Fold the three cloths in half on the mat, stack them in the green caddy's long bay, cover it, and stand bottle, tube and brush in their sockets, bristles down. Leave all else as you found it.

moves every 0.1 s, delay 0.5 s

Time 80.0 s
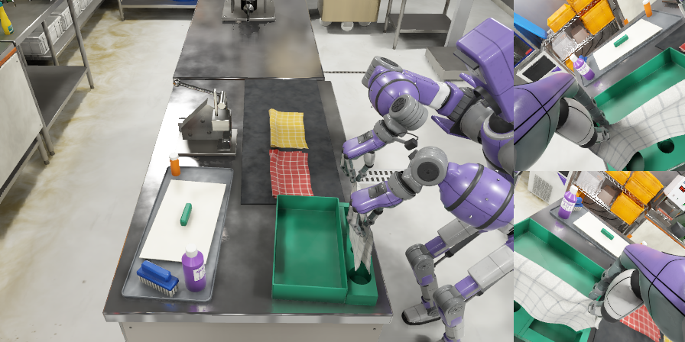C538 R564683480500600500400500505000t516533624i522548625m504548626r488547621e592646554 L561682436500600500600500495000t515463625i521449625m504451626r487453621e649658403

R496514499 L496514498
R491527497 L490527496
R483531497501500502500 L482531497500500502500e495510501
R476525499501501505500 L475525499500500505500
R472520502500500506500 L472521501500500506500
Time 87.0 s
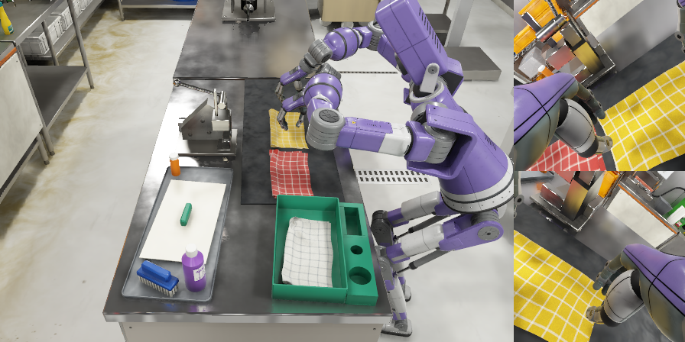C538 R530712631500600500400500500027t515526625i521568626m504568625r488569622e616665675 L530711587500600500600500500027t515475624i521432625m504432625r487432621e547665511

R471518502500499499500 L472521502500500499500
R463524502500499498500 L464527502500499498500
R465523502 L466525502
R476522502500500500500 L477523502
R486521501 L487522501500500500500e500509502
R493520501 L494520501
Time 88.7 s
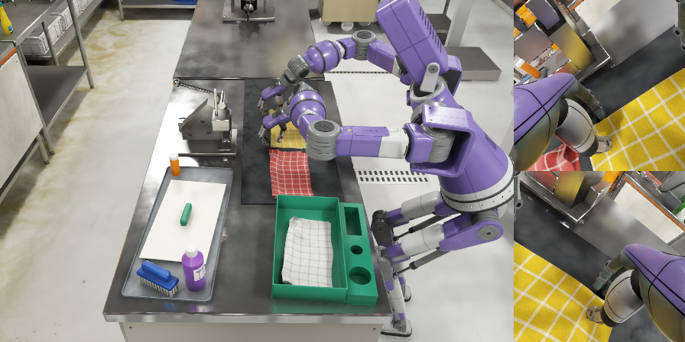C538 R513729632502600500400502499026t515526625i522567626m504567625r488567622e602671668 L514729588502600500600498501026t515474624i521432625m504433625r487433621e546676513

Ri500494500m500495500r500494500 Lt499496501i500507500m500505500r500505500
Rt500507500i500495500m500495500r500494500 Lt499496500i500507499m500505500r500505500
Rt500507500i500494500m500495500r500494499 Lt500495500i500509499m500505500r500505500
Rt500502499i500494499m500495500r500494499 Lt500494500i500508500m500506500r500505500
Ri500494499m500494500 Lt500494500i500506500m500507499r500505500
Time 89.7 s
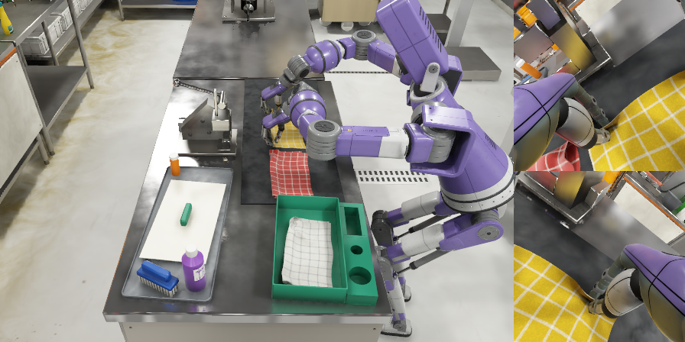C538 R513728632502600500400502499003t515533625i521550625m504552626r487548621e602671668 L513728588502600500600498501002t515465625i521447626m503447627r487449622e546676513

hold
Li499509497
L500502500
R500502500
L499502500
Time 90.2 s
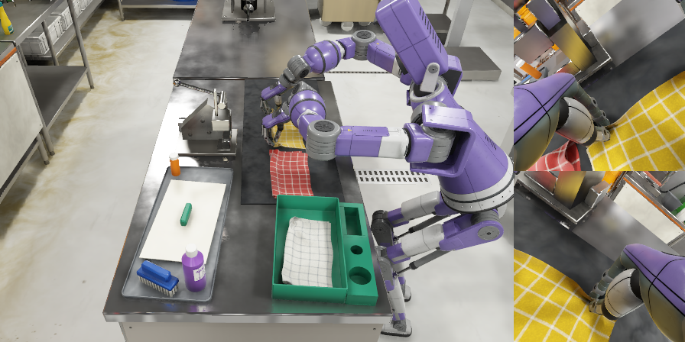C538 R513729632502600500400502499000t515536625i521549625m504552626r487547621e602671668 L513728588502600500600498501000t515463625i521449626m503449627r487453622e546676513

hold
R500502501
hold
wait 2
R501497500 L500497500
R503492500 L501492500
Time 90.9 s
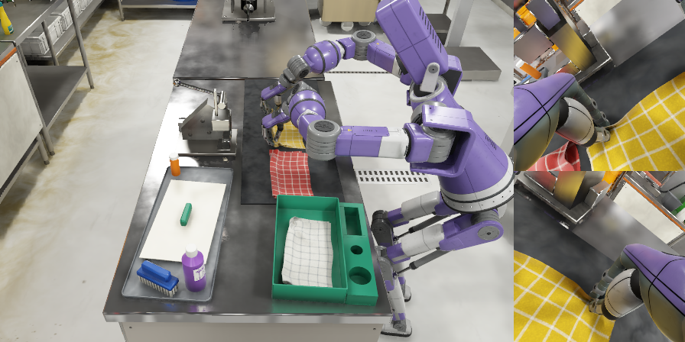C538 R512729632502600500400502499000t515536625i521549625m504552626r487547621e602671668 L513728588502600500600498501000t515464625i522450626m503451626r487453622e546676513

R504486500t501512497 L503486500
R505482500 L505482500
R506478500 L506478500
R507478500 L506478500
R504484500 L504485500
R502494500 L502494500
hold
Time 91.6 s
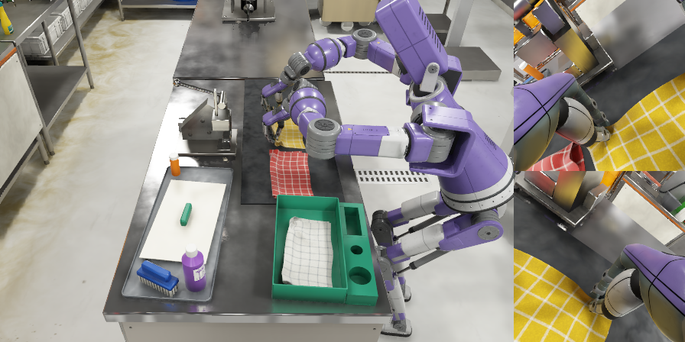C538 R514724632502600500400502499000t515536625i521550625m504552626r487547621e603669669 L514723588502600500600498501000t515464625i522450625m504452626r487453622e546673512

hold
hold
hold
hold
hold
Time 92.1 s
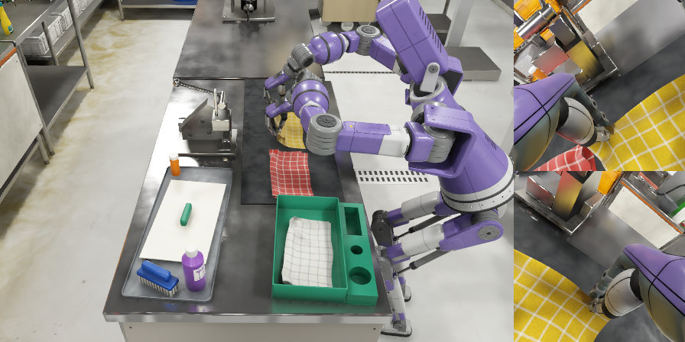C538 R516717632502600500400502499000t514536625i521549625m504552626r487547621e605667669 L516717588502600500600498501000t515464625i522450625m504452626r487453622e546670512

Rm500496498
hold
hold
hold
hold
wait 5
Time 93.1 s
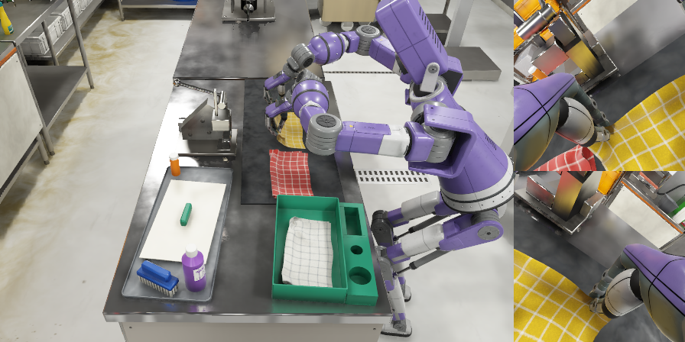C538 R516717632502600500400502499000t514537625i521549625m504552626r487547621e605667669 L516717588502600500600498501000t515464625i522450625m504452626r487453622e546670512

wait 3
Rt503511497
hold
R506489500 L506489500e501489498
R515473500500500501500 L515474500
R521462499 L521463499500500501500
R523461498500500501500 L522461498500501501500
R518464487500503501500e508481500 L513464487500503501500
R513469474500507500500i499494498 L501469474500507501500e503486471
R507474460500511499500 L490475462500510500500e505489457
R501479454500512500500 L483479456500512500500
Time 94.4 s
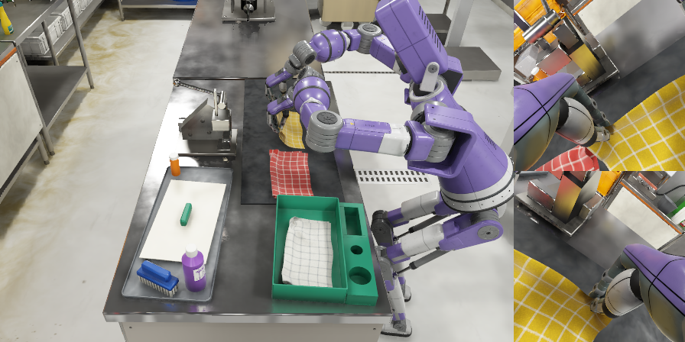C538 R520711632501600500400501499000t513537625i521549625m504552626r487547621e609664671 L520711588502600500600498501000t515463625i522450625m504452626r487453622e547665512

R500485451500513500500 L480485454500513499500
R499484451500513500500 L480484455500513500500
R499484450501513499500 L480485455500513500500
R499484449500513499500 L480484455500513500500
R499485450500512500500e475476456 L480485456500513500500e518502465
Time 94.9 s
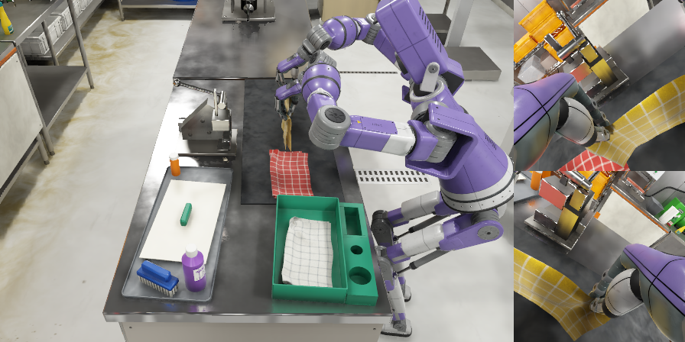C538 R527694620500600500401500511000t513537625i521549625m504552626r487547621e606653667 L522694576500600500599500490000t515463625i522450625m504452626r487453622e549659496

R499485450500513500500e477478452 L480485457500513500500
R500489465500509500500 L486489470500509500500
R500495483500504500500 L494495486
L499499499
hold
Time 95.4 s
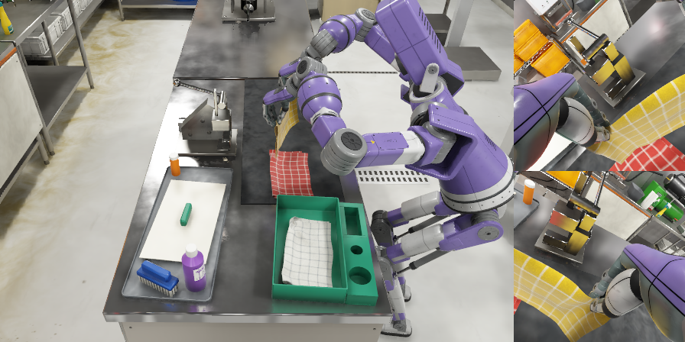C538 R527686594500600500406500534000t513537625i521549625m504552626r487547621e591642647 L512686553500600500594500467000t515463625i522450625m504452626r487453622e557661473

L500500500
hold
B498502502
B495506507
B490512513
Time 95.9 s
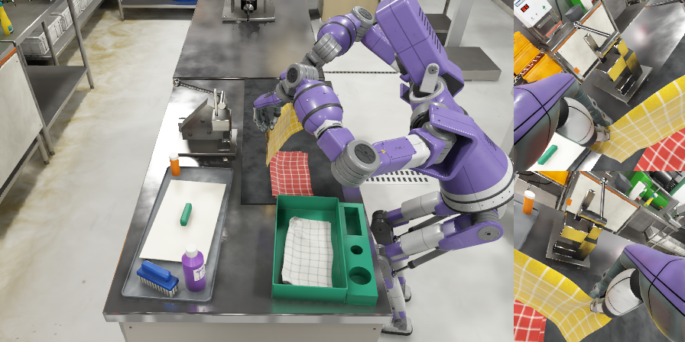C538 R527682582500600500410500543000t513537625i521549625m504552626r487547621e587639637 L508682543500600500590500457000t515463625i522450625m504452626r487453622e560662469

B486517520
B481523526
B477527531
B473530534
B471532538
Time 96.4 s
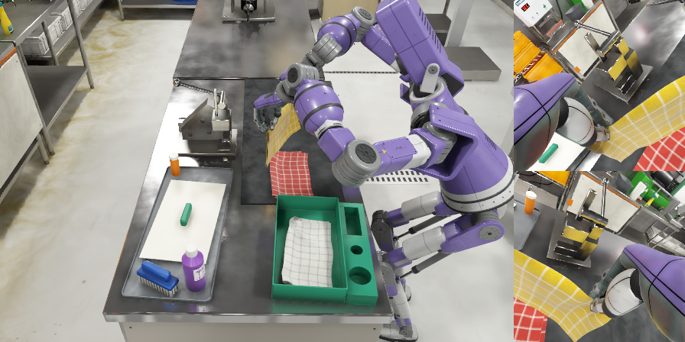C538 R527683579500600500409500542000t513537625i521549625m504552626r487547621e587639634 L508683539500600500591500458000t515463625i522450625m504452626r487453622e562662464

B469535541
B468537543
B468537542
B468536543
B469535541
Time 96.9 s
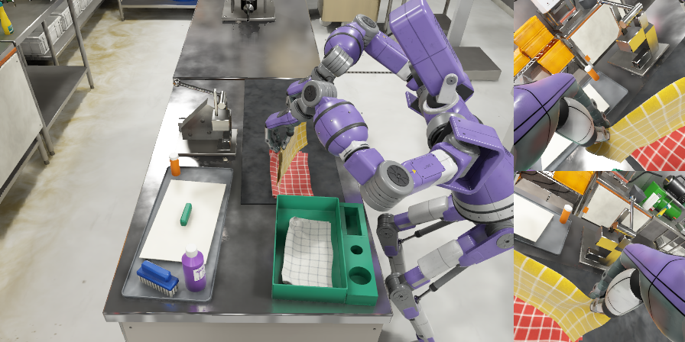C538 R533682550500600500405500532000t513537625i521549625m504552626r487547621e587639609 L519683509500600500595500468000t515463625i522450625m504452626r487453622e582662438

B471533539
B475529534
B478526530
B481522525
B485517520
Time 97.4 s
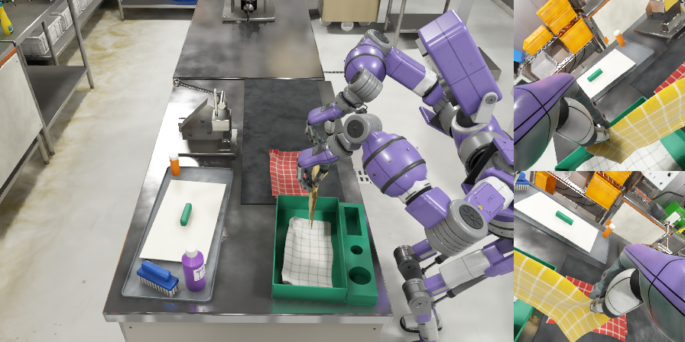C538 R549682506500600500401500516000t513537625i521549625m504552626r487547621e591639575 L542682462500600500599500484000t515463625i522450625m504452626r487453622e613662406

R500500500 B490511514
B495506507
hold
hold
hold
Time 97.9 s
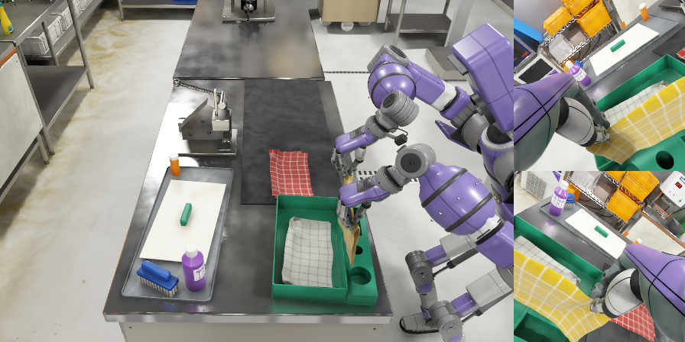C538 R562682481500600500400500506000t513537625i521549625m504552626r487547621e597639554 L559682437500600500600500494000t515463625i522450625m504452626r487453622e636662387

hold
hold
hold
hold
hold
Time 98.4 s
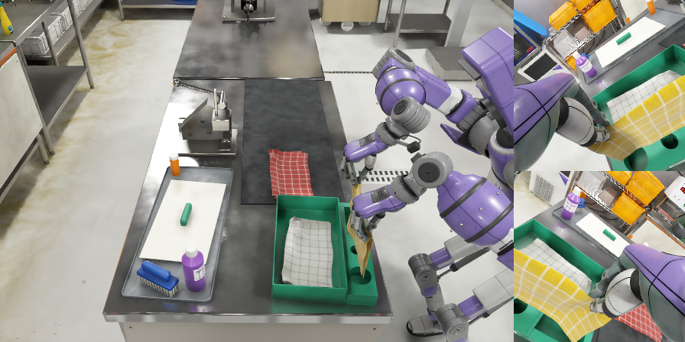C538 R564682477500600500400500505000t513537625i521549625m504552626r487547621e598639551 L562683433500600500600500496000t515463625i522450625m504452626r487453622e639662385

hold
hold
hold
hold
hold
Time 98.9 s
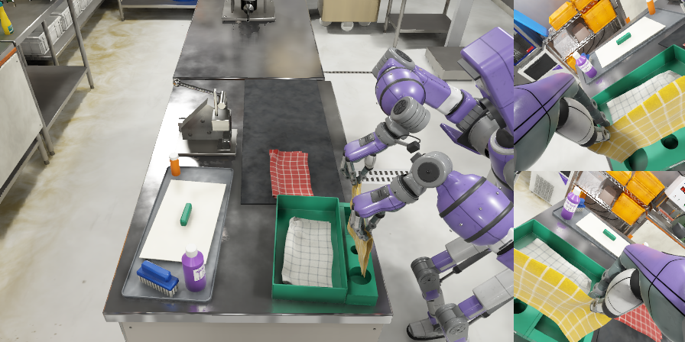C538 R564682477500600500400500505000t513537625i521549625m504552626r487547621e598639551 L562682433500600500600500496000t515463625i522450626m504452626r487453622e639662385

hold
hold
hold
R495514503 L495513503
R490526505500501501500 L489526505500501501500
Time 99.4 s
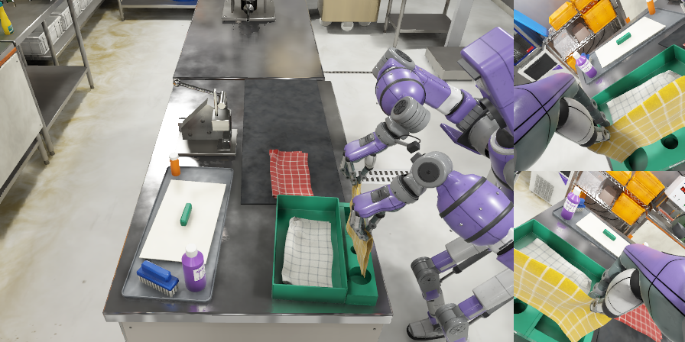C538 R564682477500600500400500505000t513537625i521549625m504552626r487547621e598639551 L562682433500600500600500496000t515463625i522450625m504452626r487453622e639662385

R481530506500501502500 L480531506500501502500
R475524504500500504500 L475524504500501504500
R472520503500500505500 L472520503500501506500
R471518502500500506500 L471518502501500506500
R472518502501500507500 L471518502501500507500
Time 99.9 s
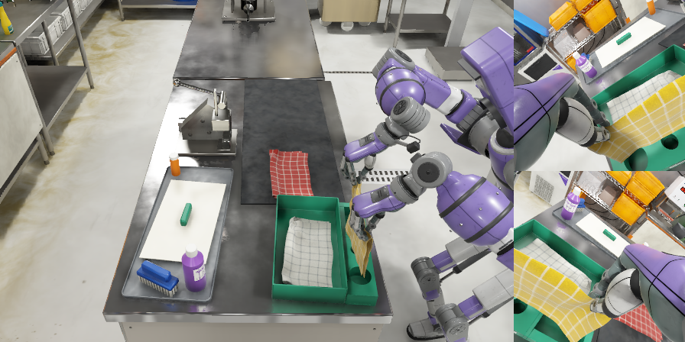C538 R563686478500600500400500505000t513537625i521549625m504552626r487547621e597641552 L561686434500600500600500496000t515463625i522450626m504452626r487453622e638664385

R473518502501500507500 L473518502500500507500e492509506
R475518502500500508500 L475518502500500508500e495508504
R476519502500500508500 L476519501501500508500
R477520501500500508500 L477520501501500508500
R477522501500500508500 L477522502501500508500
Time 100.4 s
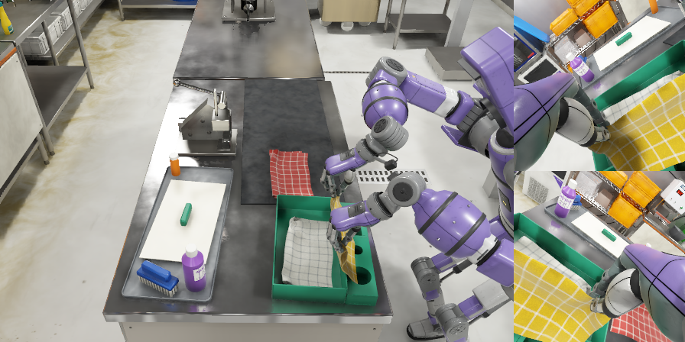C538 R549698479492600500400492505000t513537625i521549625m504552626r487547621e594649552 L547697436492600501600508495000t515463625i522450625m504452626r487453622e632671389

R478523502500500507500 L478523502500500507500
R480523502500500506500 L480524501500499506500
R484523501500500505500 L484523501500499505500
R487523500500500504500 L487522501500500504500
R489522501 L489522501
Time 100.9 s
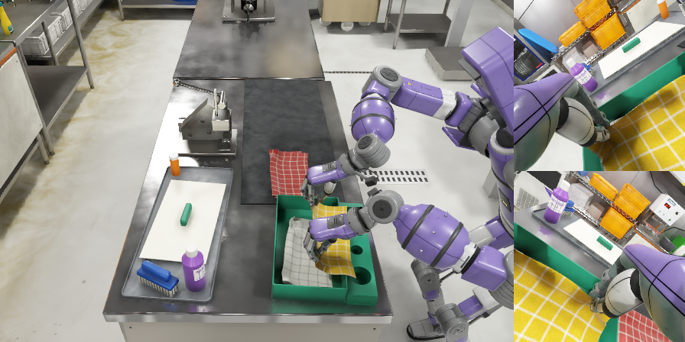C538 R536708480479598501402479505000t513537625i521549625m504552626r487547621e592655550 L534707436479598501598521494000t515463625i522450625m504452626r487453622e629676392

R491520501 L491520500
R495513501 L495513500
hold
hold
hold
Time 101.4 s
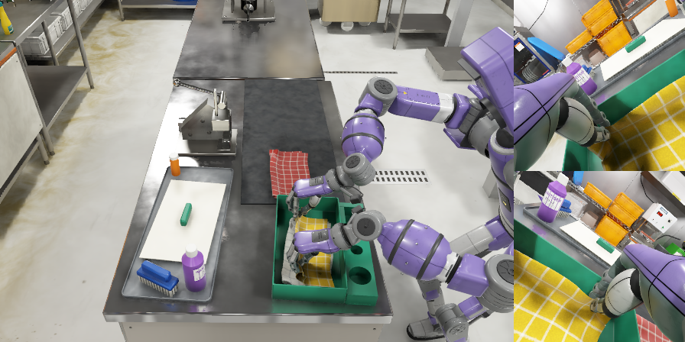C538 R526720481471596501405471505000t513537625i521549625m504552626r487547621e590663548 L524720437471596501596529495000t515463625i522450625m504452626r487453622e625684396

L500500500
Ri499495498r500501500 Lt501487497i499506498m501502499
R500499500t502504498i500502500m500503499r499507501 L500499500t500494498i499499500m500496500r500493501
R499497500t502494499i500512501m500511500r499516501 L500497500t500505499i500488500m500487500r500486501
R499494500t502488500i500516501m500513500r499519500 L500492500t500511499i499487500m500484500r500482501
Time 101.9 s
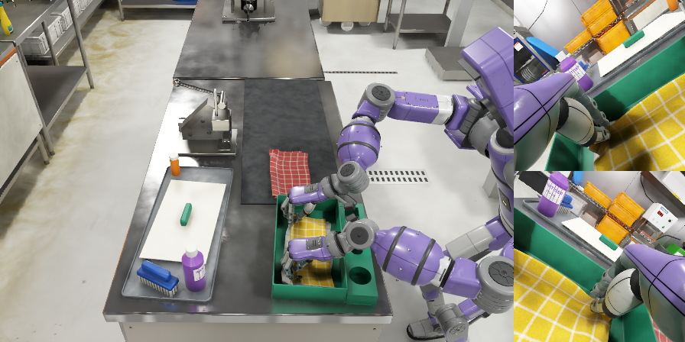C538 R525724481470596501405470505000t513537625i521549625m504552626r487547621e589665547 L522724437471596501595529495000t515463625i522450625m504452626r487453622e625685396

R501489500t501487500i500516499m500512500r501514500 L501487500t500512500i500483500m500487500r501489499e499490499
R503483500500500499500t500493500i500509499r501507499 L504479500500500499500i500490500m500492500r500492499
R506478501500500498500 L509474502500499497500
R513472505500498495500r500501500 L519472510500497494500
R518472513500496492500 L527476520501494491500
R516483529501491490500 L531487534501490490500
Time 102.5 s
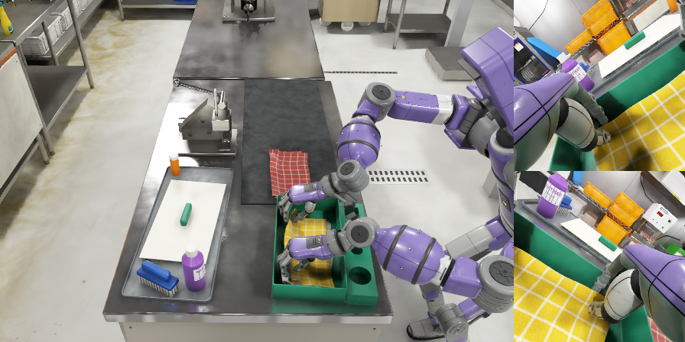C538 R525721481470596501405470505022t515528624i521564626m504565625r487566622e590664548 L522721437471596501595529495020t515472625i521437626m504436626r488436622e625684396

R512496542501487489500e513492550 L530497544501488490500e484488519
R509502550501485489500 L530502550500486490500e480489525
R509504549501485489500 L530503549501486490500e479491529
R510505548501485489500 L531503549501486490500
R508505542501487491500 L527502543501487491500
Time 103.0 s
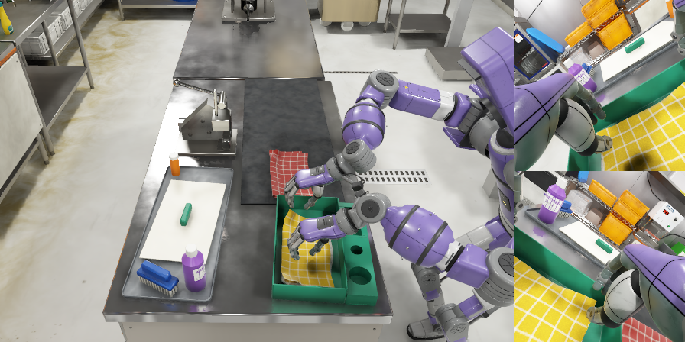C538 R532710486480598501402480499027t515526624i521568625m504568625r487568622e592656557 L533709444481598501598519503027t515475625i521432626m504432626r487432622e624677397

R505504526501492495500 L516502526500492494500
R502502509500497498500 L506501509
hold
hold
B501499498
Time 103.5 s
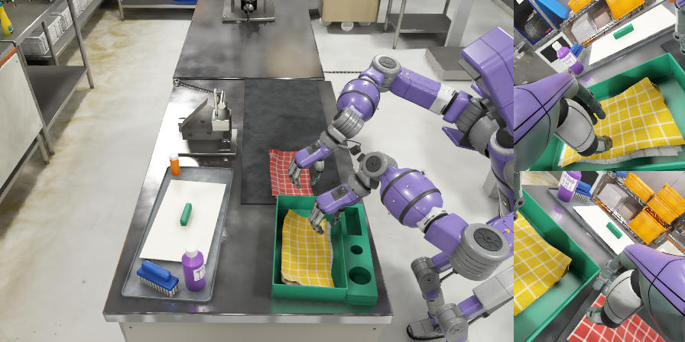C538 R537711511498600500404498473027t515526624i521568625m504568625r487568622e601658582 L549710469497600500596503527027t515475625i521432626m504432626r487432622e613673411

B506496487
B513491469
B521486452
B525483441
B527482437
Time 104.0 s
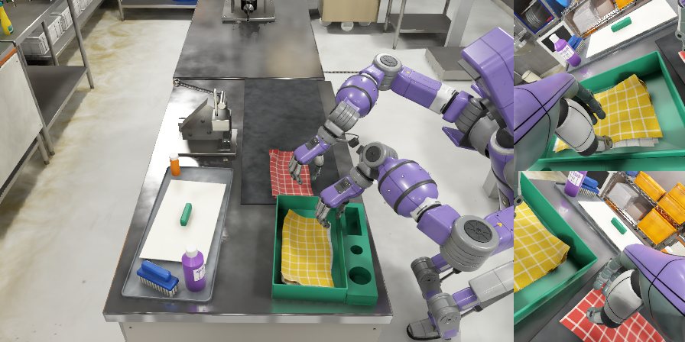C538 R537712513500600500404500471027t515526624i521568625m504568625r487568622e602658585 L550711471500600500595500530027t515475625i521432626m504432626r487432622e612672414

B525483441
B520487454
B512492471
hold
L501499498
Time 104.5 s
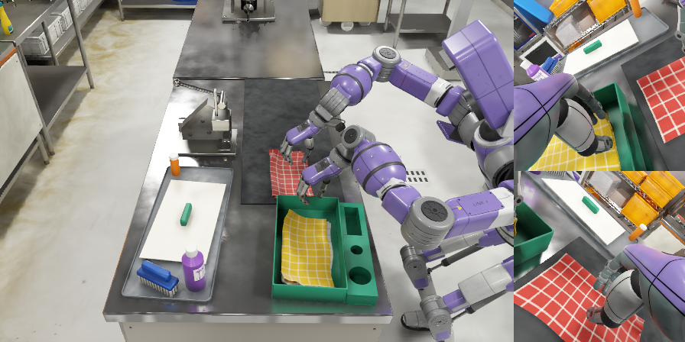C538 R531712545500600500401500487027t515526624i521568625m504568625r487568622e606658605 L536711502500600500599500513027t515475625i521432626m504432626r487432622e588672434

hold
hold
hold
hold
hold
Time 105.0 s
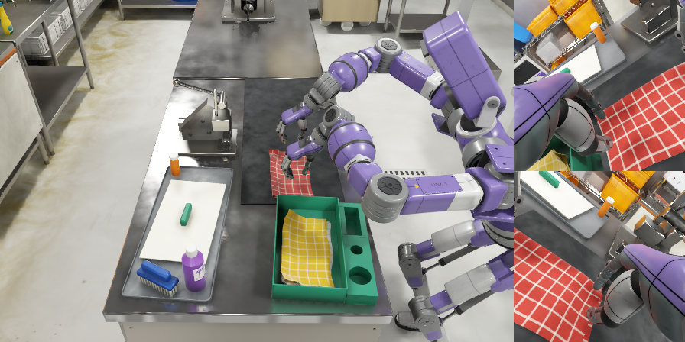C538 R529712564500600500400500496027t515526624i521568625m504568625r487568622e610658615 L531711520500600500600500504027t515475625i521432626m504432626r487432622e576672448

R485509501500501499500 L485510501500501499500
R471518502 L470520502
R463524502500502499500 L463526502500502499500
R465523502500502499500 L464525501500502499500
R474522501 L474524501
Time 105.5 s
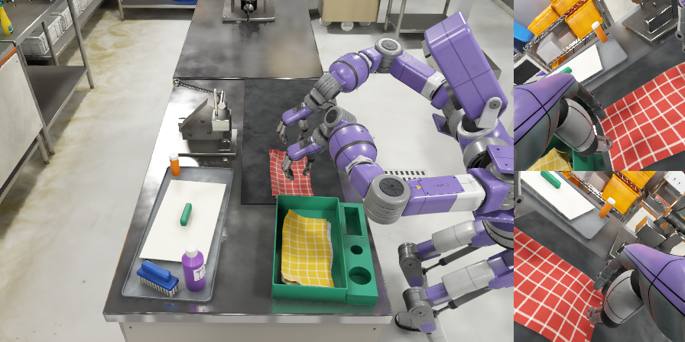C538 R529712563500600500400500496027t515526624i521568625m504568625r487568622e610658615 L531711519500600500600500504027t515475625i521432626m504432626r487432622e576672447

R485521501 L484523501500501500500
R493519501 L493521501e500507503
R498516500 L497516500
R500509500 L500509500
hold
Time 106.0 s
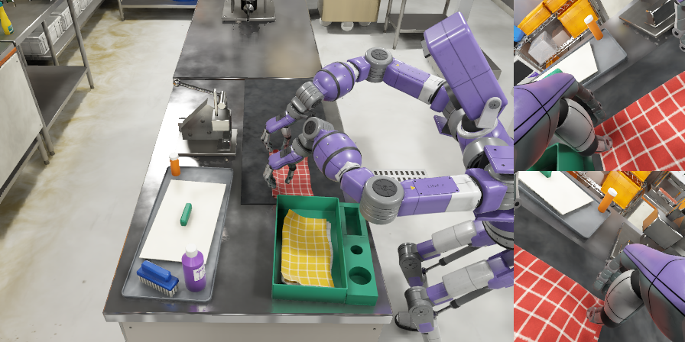C538 R514722564502600500400502499027t515526624i521568625m504568625r487568622e600664606 L515722520502600500600498501027t515475625i521432626m504432626r487432622e575679453

hold
hold
Rt500504500i500496500m500496500r500494500 Lt500493500i500506500m500506500r500505500
R499501500
Ri500496500m500496500r500494500 L499502500t500493500i500507500m500506500r500505500
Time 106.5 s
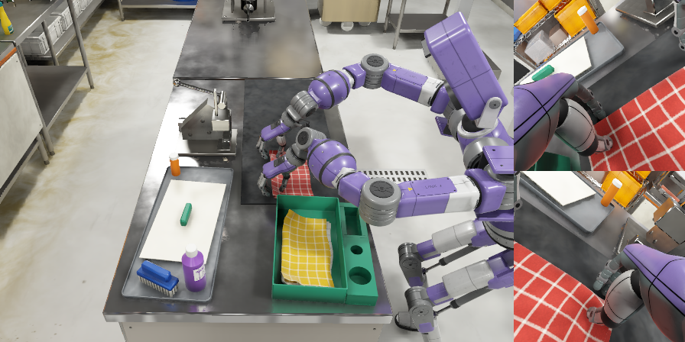C538 R512729564502600500400502499027t515526624i521568625m504568625r487568622e599668605 L513729520502600500600498501027t515474625i521432626m504432626r487432622e575681454

Rt500504500i500496500m500495500r500494500 Lt500494499i500508499m500506499r500505500
Rt500504500i500496500r500494500 Lt500494499i500508499m500506499r500505500
Rt500504500i500496500m500495500r500494500 Lt500494500i500507500m500505500r500505500
Rt500505500i500496500m500495500r500494500 Li500505500m500504500r500505500
Rt501506500i500496500m500495500r500494500 Lt501493499i500506499m500505500r500505500
Rt501507500i500496500m500495500r500494499 Lt501491499i500507499m500505500r500506500
Rt500508499i500495500m500495500r500494499 Lm500505500r500506500
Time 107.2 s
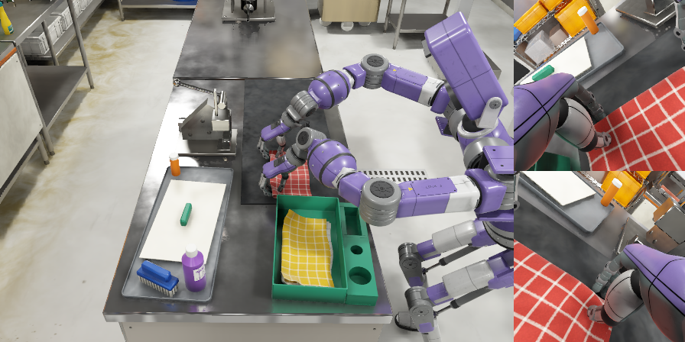C538 R512729564502600500400502499019t515528624i521562625m504562625r487560622e599668604 L513729520502600500600498501012t515468625i521441626m504441625r487439622e575681454

Rt500508499i500495500m500495500 Lt500497499i500506499m500506500r500506500
Rt500508499i500495500m500494500 Lt501492498i499504499m500502499r500505500
Rt500508499i500494499m500494499 Lt501486496i499506498m501503498
Rt500503499i500494499m500499499 Lt501484496i499507498m501503498
Rt501507498i500497499m501496498
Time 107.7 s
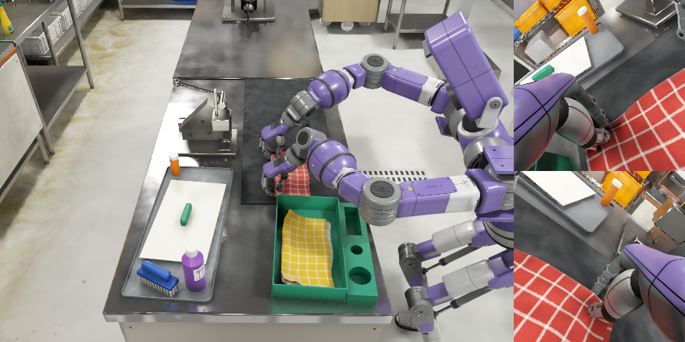C538 R512728564502600500400502499006t515534625i521556625m504554626r487550621e599668604 L513728520502600500600498501001t515464626i521448626m504448626r487448622e575681454

Rt501512497i499495498m501494498
Rt501515496i499495498
Rm500494497 Li499508497
Ri499495498
hold
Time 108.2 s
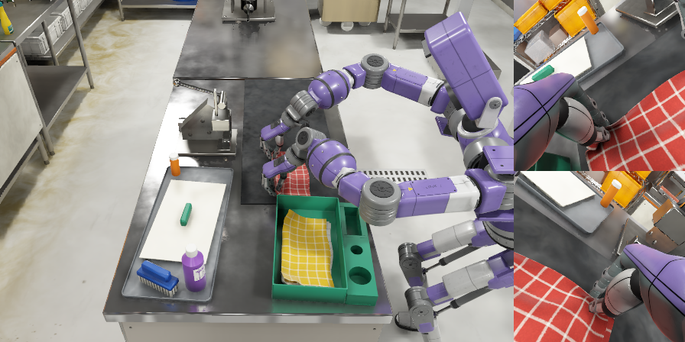C538 R512728564501600500400501499002t515535626i522551626m504553626r487547621e599668604 L513728520502600500600498501000t515464626i521449626m504449626r487453622e575681454

R500503500
Ri500495498
R500503501 L499502500
R500503501
L498502500
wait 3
R501498500 L500497500
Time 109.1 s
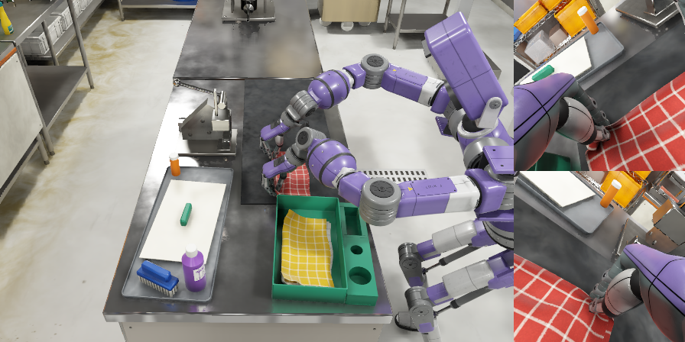C538 R512728564501600500400501499000t514536626i521549625m503551626r487547621e599668604 L513728520502600500600498501000t515463626i522449626m504449626r487453622e575681454

R503493500 L500492500
R504487500 L502486500
R506481500t501515496m501494498 L504481499
R507477500 L506478499
R507477500 L506478500
R504485500t501516495m500494497 L504485500
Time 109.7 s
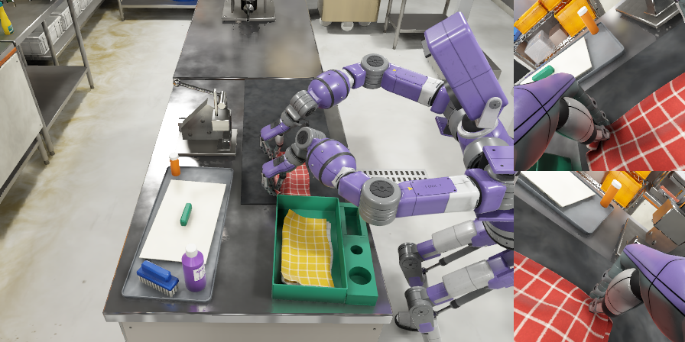C538 R512727564502600500400502499000t514536626i521549625m503551626r487547621e599667605 L513727520502600500600498501000t515462626i522449626m504450626r487453622e575680454

hold
hold
hold
hold
hold
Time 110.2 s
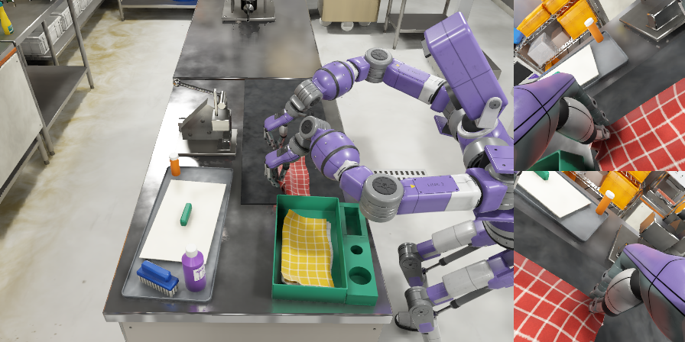C538 R515718564501600500400501499000t515536626i521549625m504551627r487547621e601663607 L516717520502600500600498500000t515462626i522449626m504450626r487453622e575676453

R508485500e505488503 L509486500
R517470500 L517471500500500501500
R522461500500500501500 L522461500e502479493
R522462499500500501500 L522462499500500501500e502479494
R519462496500501501500 L517463495500501501500e503479492
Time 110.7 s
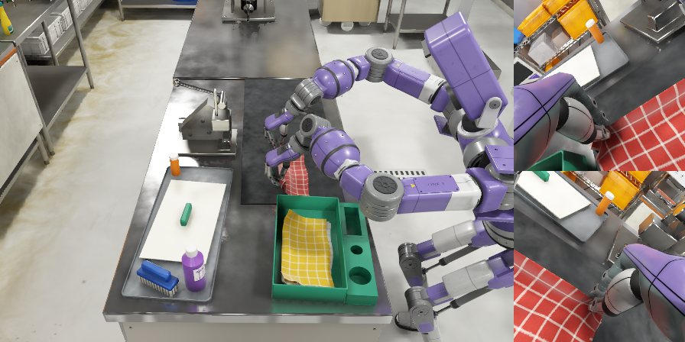C538 R515717564502600500400502499000t515536626i521549625m503549626r487547621e601663607 L516717520502600500600498501000t515462626i522449626m504450626r487453622e575676453

R518461491500502500500 L514461491500502500500
R517458485500503500500 L512457485500503500500
R516461478500505500500 L510461478500505499500
R519471469501507500500i499495498 L509471470500507500500
R523482462501508499500e492487483 L510483463500508500500
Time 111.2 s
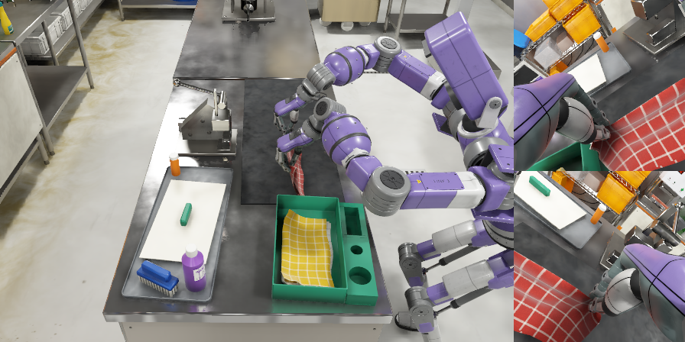C538 R525700563500600500400500500000t515536626i521549625m503549626r487547621e608654611 L525700519500600500600500500000t515462626i522449626m504450626r487453622e576667450

R526492457500509499500e489491481 L512493459500509500500
R527498456500510499500e488489477 L512497457500510499500
R527499455500510500500e484493473 L512499457499510499500
R527499454500509500500e483494469 L513499457499509499500
R527500454500509500500 L513500459500509500500
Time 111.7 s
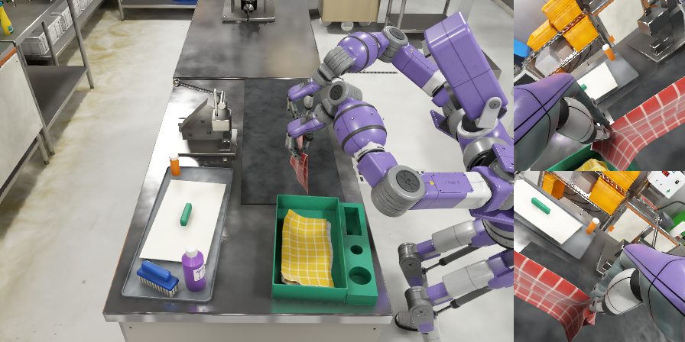C538 R535683551500600500400499509000t515536626i520549625m503548626r487547621e608644606 L531683507499600500600501490000t515462626i522449626m504450626r487453622e580661437

R526500457500509500500 L512500461500509500500
R517500472500506499500 L508500475500506500500
L503499490
hold
hold
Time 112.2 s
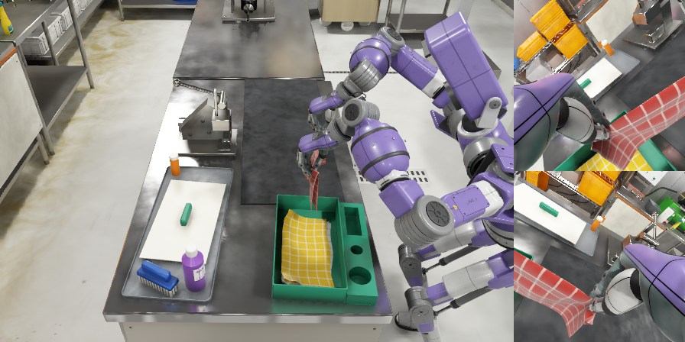C538 R549682528499600500404499526000t515536626i520549625m503548626r487547621e601639592 L538682485499600500596500474000t515462626i522449626m504450626r487453622e591665416

hold
B499501503
B497503513
B494507530
B490511548
